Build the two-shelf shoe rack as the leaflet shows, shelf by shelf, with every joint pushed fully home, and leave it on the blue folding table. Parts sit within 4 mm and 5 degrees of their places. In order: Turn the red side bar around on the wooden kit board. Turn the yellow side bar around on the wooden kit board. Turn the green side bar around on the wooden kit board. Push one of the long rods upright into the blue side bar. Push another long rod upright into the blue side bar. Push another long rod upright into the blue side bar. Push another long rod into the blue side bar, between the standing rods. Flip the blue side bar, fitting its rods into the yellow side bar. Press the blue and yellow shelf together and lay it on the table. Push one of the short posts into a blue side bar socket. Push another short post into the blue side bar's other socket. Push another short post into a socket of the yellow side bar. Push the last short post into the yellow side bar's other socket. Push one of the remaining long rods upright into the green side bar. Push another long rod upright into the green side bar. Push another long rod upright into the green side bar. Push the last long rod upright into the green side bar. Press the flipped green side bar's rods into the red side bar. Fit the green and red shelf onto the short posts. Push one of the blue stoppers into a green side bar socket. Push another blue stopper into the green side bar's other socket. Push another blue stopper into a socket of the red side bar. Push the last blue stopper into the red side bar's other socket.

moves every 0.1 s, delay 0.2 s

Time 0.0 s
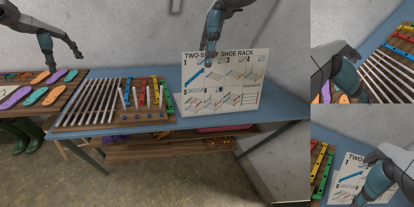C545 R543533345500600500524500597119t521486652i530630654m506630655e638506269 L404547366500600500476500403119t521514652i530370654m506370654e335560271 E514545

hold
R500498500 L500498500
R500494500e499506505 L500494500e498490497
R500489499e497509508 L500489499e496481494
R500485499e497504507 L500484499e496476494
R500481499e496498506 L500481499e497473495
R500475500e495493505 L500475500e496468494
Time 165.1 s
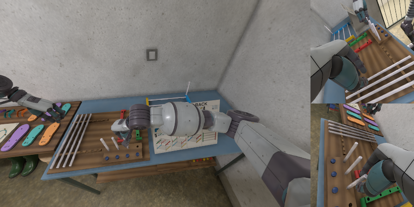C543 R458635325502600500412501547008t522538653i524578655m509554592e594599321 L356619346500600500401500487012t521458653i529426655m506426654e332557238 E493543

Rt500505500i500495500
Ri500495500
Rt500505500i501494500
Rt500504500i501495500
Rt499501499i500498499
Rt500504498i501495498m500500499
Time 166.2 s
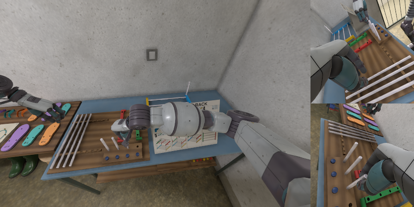C543 R458635325502600500412501547000t521544653i524571655m509554589e594599321 L356620346500600500401500487012t521458653i529426655m506426654e332557238 E493543

Rm500500496
hold
Rm500500496
R500499500
R500497500m500500496
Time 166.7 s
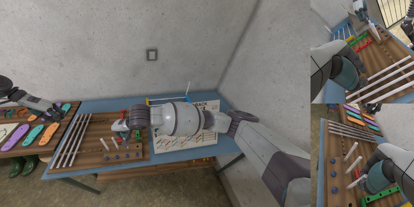C543 R458635325502600500412501547000t521544653i524571655m509554583e594599321 L356620346500600500401500487012t521458653i529426655m506426654e332557238 E493543

R500493500
R500488500t502509498m500501498
R500479501e498486508
R501469503
R503467511500499500500
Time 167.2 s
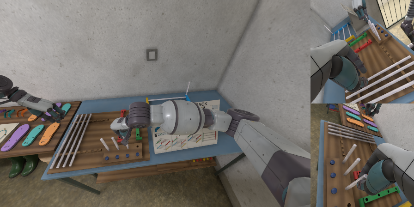C543 R458629325501600500412501547000t522544653i524571655m509555579e593596323 L356620346500600500401500487012t521458653i529426655m506426654e332557238 E493543

R507475522499498500500
R511484536499498500500
R515493547500497500500
R516498551500497500500
R517500553500497500500e514487500
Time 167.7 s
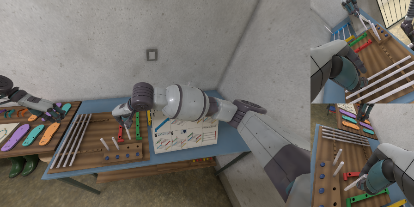C543 R462618339502600500410501544000t522544653i524571655m509555579e598587326 L356620346500600500401500487012t521458653i529426655m506426654e332557238 E493543

R516500552500497500500e511487501
R516500552500497500500
R517500550500497501500
R520501547500497501500
R527500538501497500500
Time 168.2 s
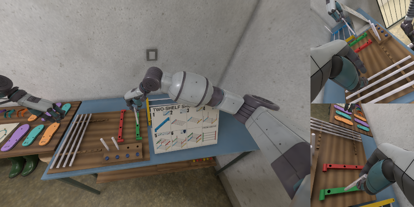C543 R472618367501600499408502538000t522544653i524571655m509555579e603581326 L356620346500600500401500487012t521458653i529426655m506426654e332557238 E493543

R537499526501497500500
R546500514500497500500e532492485
R552500507500497500500
R555500503500497500500
R555501502500497500500
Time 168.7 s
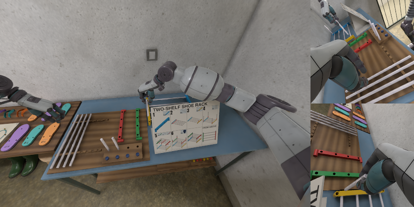C543 R493618380501600500405501533000t522544653i524571655m509555579e616578320 L356620346500600500401500487012t521458653i529426655m506426654e332557238 E493543

R554500503500497500500
R553499503499497500500e532490477
R554501503499496500500e530489477
R554500503499496500500
R554500503499497499500
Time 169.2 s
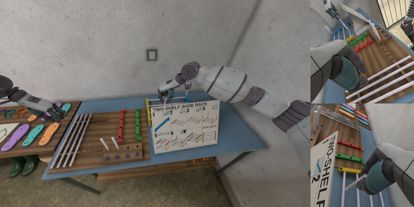C543 R522618381500600500404500527000t522544653i524571655m509555579e634574306 L356620346500600500401500487012t521458653i529426655m506426654e332557238 E493543

R555500503499497499500
R554500503499497500500
R554500504500497500500e520490479
R554500503500497499500e518489481
R555501503499497499500e516490482
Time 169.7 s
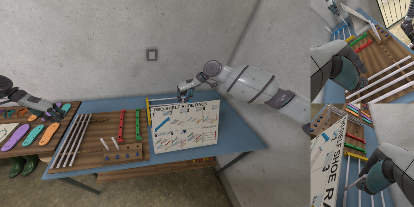C543 R552618383500600499402500521000t522544653i524571655m509555579e647570293 L356620346500600500401500487012t521458653i529426655m506426654e332557238 E493543

R553501503499497500500e513492484
R552501503500497500500e511493485
R544505503500497499500e508495489
R532511502499498499500
R517513501
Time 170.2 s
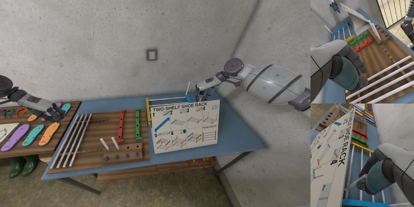C543 R580619384500600499401500515000t522544653i524571655m509555579e654566284 L356619346500600500401500487012t521458653i529426655m506426654e332557238 E493543

R507510501
R501507500t502510497m500501500
hold
hold
R500500500
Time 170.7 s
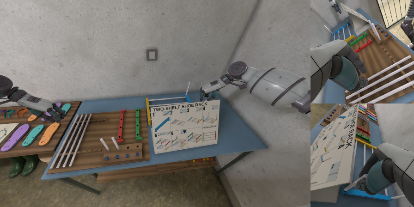C543 R584623384500600498401500514000t522544653i524571655m509556579e655566283 L356619346500600500401500487012t521458653i529426655m506426654e332557238 E493543

hold
R500501501
R499503502501500500500
R499505502
R499506501501500501500
R499507500
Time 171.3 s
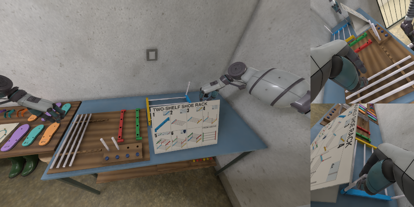C543 R584624385500600499401501514000t522544653i524571655m509556579e654567283 L356620346500600500401500487012t521458653i529426655m506426654e332557238 E493543

R500507500
R500505500
R500504500
R500503500
R500503500
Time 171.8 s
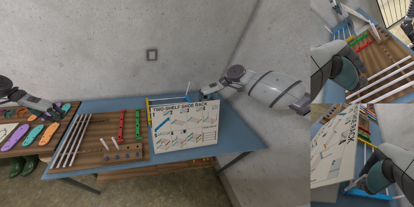C543 R584628385500600500401500514000t522544653i524571655m509556579e654568283 L356619346500600500401500487012t521458653i529426655m506426654e332557238 E493543

hold
R500501500
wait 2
R500503500t503519494i503481493m500499502
R500505500t503519493
R500506500t501506498i501494498m500500501
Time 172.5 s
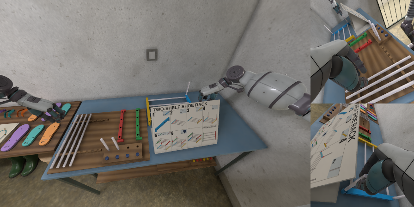C543 R584628385499600500401500514000t522544653i524571655m509556579e654569283 L356619346500600500401500487012t521458653i529426655m506426654e332557238 E493543

R500505500t500499500i500501500m500501499
R500504500t500499500i500501500
R500500500t500499500i500501500
R500494500t500499500i500501500m500500499
R500488500t500497500i499503500
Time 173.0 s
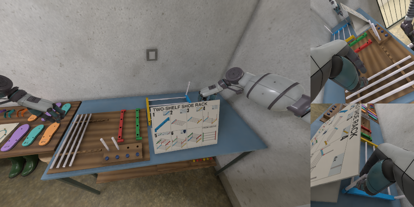C543 R584631385499600500401500514002t522543653i524573655m509556579e654569283 L356619346500600500401500487012t521458653i529426655m506426654e332557238 E493543

R500483500t500495500i499505500
R499479500t500496500m500499501
R500481499t500498500i500502500m500498505
R500486499m500496507e502492500
R500493500m500499509
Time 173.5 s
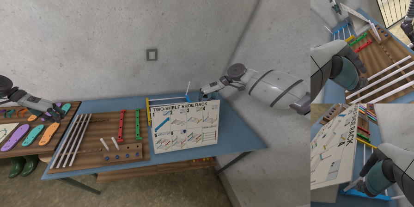C543 R584623385500600500401500514008t521538653i523578655m509555579e655567283 L356619346500600500401500487012t521458653i529426655m506426654e332557238 E493543

Rm500500506
Rm500500504
Rt500501500i500497500m499501505
Rt500505500i501494500
hold
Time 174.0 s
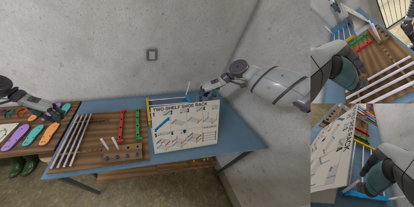C543 R584620385500600500401500514007t522538653i524578655m509553589e655565283 L356620346500600500401500487012t521458653i529426655m506426654e332557238 E493543

Rt500504500i501494500
Rt500504500i501494500
Rt499504500i500494500
Ri500494499
Rt500504500
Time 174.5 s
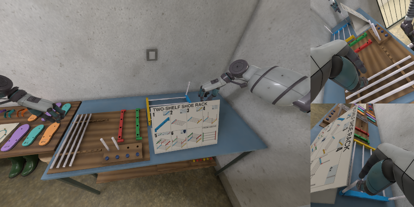C543 R584620385500600500401500514000t522544653i525569656m508554593e655565283 L356620346500600500401500487012t521458653i529426655m506426654e332557238 E493543

Rt500504500i500498500
Rt500504500
Rt500501500
Rt501510496i502488496m501500498
Rt503524491i505475490m501500496
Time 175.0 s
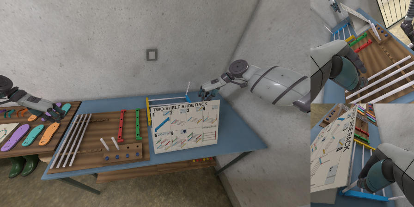C543 R584620385500600500401500514000t521548654i525566655m508554593e655565283 L356620346500600500401500487012t521458653i529426655m506426654e332557238 E493543

Rt503527489i505473488
R501503500t503519493i504481492m500500496
R501506500t502509497i502491497m500500496
R500507500t501503498i501497499m500500496
R500507500t501501499i501500500m500500496
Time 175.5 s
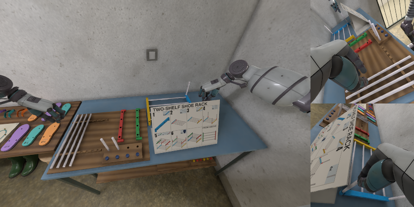C543 R584622385500600500401500514000t520550653i525564655m509554587e655566283 L356620346500600500401500487012t521458653i529426655m506426654e332557238 E493543

R500509500m500500496
R500511500t501502499m500500498
R501512500500499499500m500501500
R501514500t500503499i500501500m500500502
R501514500
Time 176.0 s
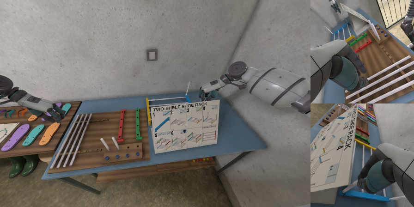C543 R584623385499600501401499514000t521547653i526562654m509555583e655567284 L357620347500600500401500487012t521458653i529426655m506426654e332557239 E493543

R502514500t500503499
R502515500t501506498i501499500m500500502
Rt501507498i500498499m500500503
Rm500500503
Rt501508499i500498500
Ri500498500m500500501
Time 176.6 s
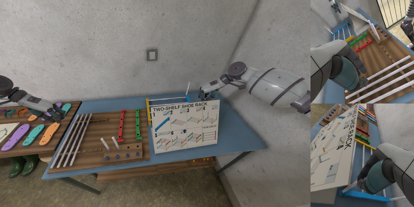C543 R584623386499600501401499514000t520546653i526561653m509554587e655567284 L357620347500600500401500487012t521458653i529426655m506426654e332557239 E493543

Rt501509498i500497499
Rm500500501
R502513500t502510498
R502510500i500498499
R500504499
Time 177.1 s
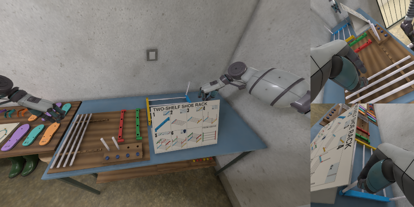C543 R584623385500600501401499514000t520545654i526559653m509554588e655567284 L357620347500600500401500487012t521458653i529426655m506426654e332557239 E493543

R496497497500501500500m500500499
R487485493500502500500t502506498i499503501m500500501
R476473489500502500500t502497499i498513502m500500503
R468465485500503500500t501490499i497519501m500500505
R463464482500503500500t501489500i497518501
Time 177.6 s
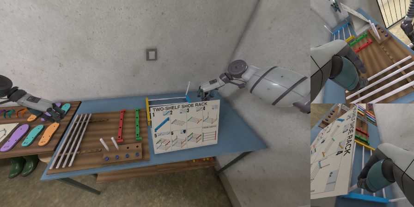C543 R578616382500600500401500516000t520546653i525563655m509554589e655565282 L356619346500600500401500488012t521458653i529426655m506426654e331556238 E493544

R462465482500503500500i498515500e499490505
R462466483499503500500i499505499e498490507
R461472482499504501500
R457480481499503501500i500499499
R454489479500503500500
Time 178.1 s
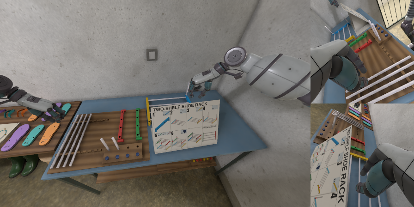C543 R557598373500600500403500522011t521536653i523580655m509554593e654561286 L356619346500600500401500487012t521458653i529426655m506426654e332557238 E493543

R451496478500503500500
R450500477500503501500e487504517
R450500478500503501500e485504519
R450500477e483506521
R450501477499502501500
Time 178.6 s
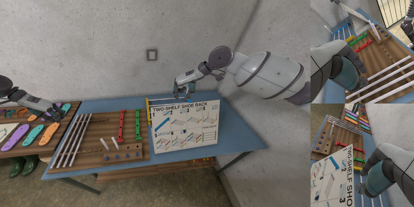C543 R531595361501600500404501528012t521535653i523580655m509554593e648563295 L356619346500600500401500488012t521458653i529426655m506426654e332557238 E493543

R450501477499503501500
R450501477500503501500
R450501477500503500500
R450501477500503500500e466507529
R449500477500503501500e464506529
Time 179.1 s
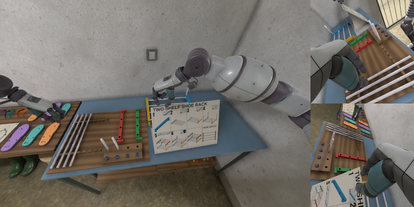C543 R504595349501600499406501533012t521535653i523580655m509554593e634568309 L356619346500600500401500488012t521458653i529426655m506426654e332557238 E493543

R450500477500502501500e460507529
R450502477500502500500e457509528
R451504478500503500500e454508526
R453510478500503501500
R455519479500504501500
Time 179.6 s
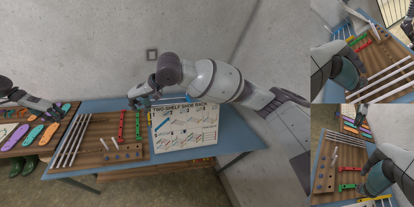C543 R476596337501600499408501538012t521535653i523580655m509554593e611571325 L356619346500600500401500487012t521458653i529426655m506426654e332557238 E493543

R457525480501504501500
R458529481501504500500
R460531481500503500500
R463530483500503500500e462521504
R472529488500503501500e473518500
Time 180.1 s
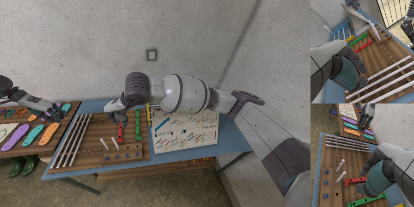C543 R453609326501600499410501544012t521535653i523580655m509554593e587582332 L356620346500600500401500488012t521458653i529426655m506426654e332557238 E493543

R482526492
R493520496
R499513499
hold
hold
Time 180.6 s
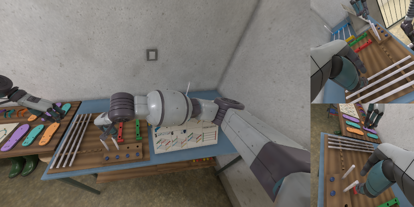C543 R444621322500600499412501547012t521535653i523580655m509554593e579590331 L356619346500600500401500487012t521458653i529426655m506426654e332557238 E493543

hold
R500501500
hold
hold
R500504501t500502500i500499500
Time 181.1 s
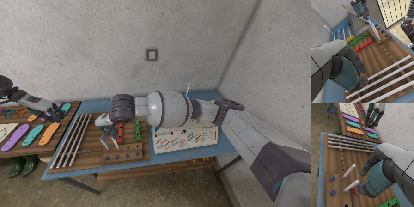C543 R444621322500600499412500547012t521535653i523580655m509554593e579590331 L356620346500600500401500487012t521458653i529426655m506426654e332557238 E493543

R499509502t501506499i501496499m500500498
R498516501t500502500i500499500m499500500
R499520501
R500522501m500500501
R500521501
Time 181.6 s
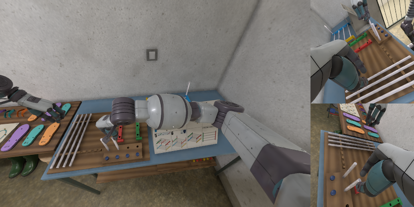C543 R444627322500600499411501547008t521538653i523579655m508554593e580594329 L356620346500600500401500487012t521458653i529426655m506426654e332557238 E493543

R500517499
R500511500
R500505500
hold
hold
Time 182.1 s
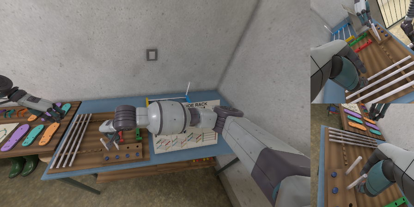C543 R444635323500600499412500547009t521538653i523579655m509554593e581598327 L356619346500600500401500487012t521458653i529426655m506426654e332557238 E493543

Rt500503500i500499500
Rt500506500i500496500
hold
Rt500505500i501495500
Rt500505500i501495500
Rt500505500i501495500
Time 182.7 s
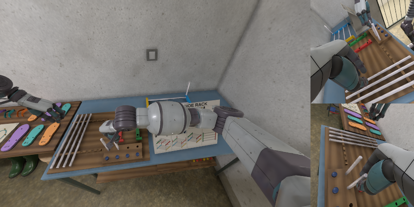C543 R444635323500600499412500547001t521543654i524575655m509554593e581598326 L356620346500600500401500487012t521458653i529426655m506426654e332557238 E493543

Rt500502499i500498499
Rt501506498i501495498m500500498
Rt501510496i501491496m500499496
Ri501490497
Rt501510497m500500496
Rm500500496
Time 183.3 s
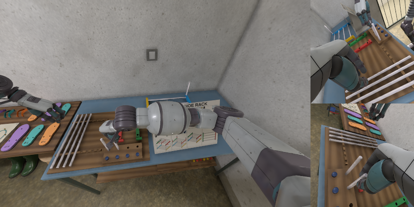C543 R444635323500600499412500547000t522546653i524573654m509554590e581598326 L356620346500600500401500487012t521458653i529426655m506426654e332557238 E493543

Rm500500496
Rm500500496
hold
Rm500500496
R500498500
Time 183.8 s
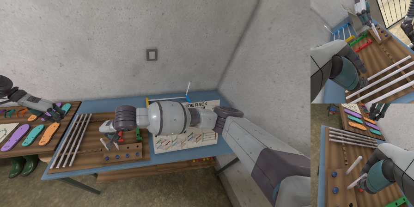C543 R444635323500600499411500547000t521546653i524573655m509554584e581598326 L356619346500600500401500487012t521458653i529426655m506426654e332557238 E493543

R500496500m500500496e498494503
R500490500
R500483501
R502476505m500502499
R505472512
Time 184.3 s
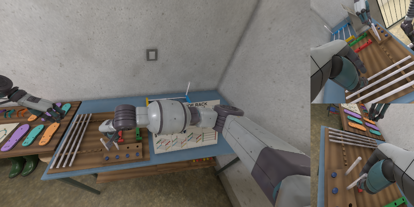C543 R444632323500600499412500547000t521546653i524573655m509554580e580595328 L356620346500600500401500487012t521458653i529426655m506426654e332557238 E493543

R511478525500499499500
R516487538
R521495546500498500500e524484500
R522498550500498500500e525484499
R523500552500498500500e522486498
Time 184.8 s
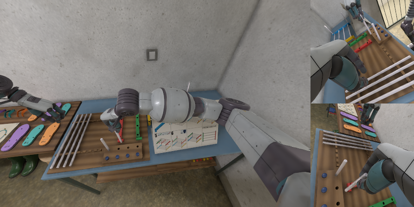C543 R449622335501600499411501545000t521546653i524573655m509556579e587586330 L356620346500600500401500487012t521458653i529426655m506426654e332557238 E493543

R522501551500498500500
R522500551500498500500
R522499551500498500500
R522500551500498500500
R522501551501498500500
